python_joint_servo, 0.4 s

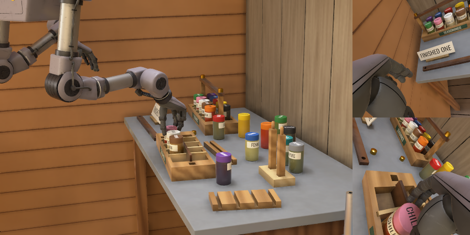R joints -16 -3 109 5 -57 -13, 384 -235 98, 0 0 -100, 98 18 0, 62, tips 15 8 124, 24 85 126, 5 85 125, -11 40 65, -27 38 59. L joints -13 12 135 8 -85 8, 385 300 266, 0 0 -100, -100 0 0, 96, tips 15 12 123, 26 -105 124, 5 -106 125, -16 -106 122, -40 -102 103. Torso joints 654. Base. Camera -840 -1558 588, 67 70 -24, 72 -69 -3
right.servo_j([-0.277, -0.057, 1.898, 0.089, -0.991, -0.235])
right.gripper.move(0.062)
right.move_thumb(0.015, 0.008, 0.124)
right.move_index(0.024, 0.085, 0.126)
right.move_middle(0.005, 0.085, 0.125)
right.move_ring(-0.011, 0.040, 0.065)
right.move_little(-0.027, 0.038, 0.059)
left.servo_j([-0.219, 0.205, 2.351, 0.133, -1.476, 0.144])
left.gripper.move(0.096)
left.move_thumb(0.015, 0.012, 0.123)
left.move_index(0.026, -0.105, 0.124)
left.move_middle(0.005, -0.106, 0.125)
left.move_ring(-0.016, -0.106, 0.122)
left.move_little(-0.040, -0.102, 0.103)
torso.move(0.654)
base.move(0.000, 0.000, 0.000)

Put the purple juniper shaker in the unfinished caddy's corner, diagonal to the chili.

right.servo_j([-0.313, -0.005, 2.070, 0.015, -1.111, -0.026])
right.move_index(0.024, 0.086, 0.126)
right.move_middle(0.005, 0.086, 0.125)
right.move_ring(-0.012, 0.041, 0.066)
left.servo_j([-0.218, 0.203, 2.351, 0.132, -1.476, 0.143])
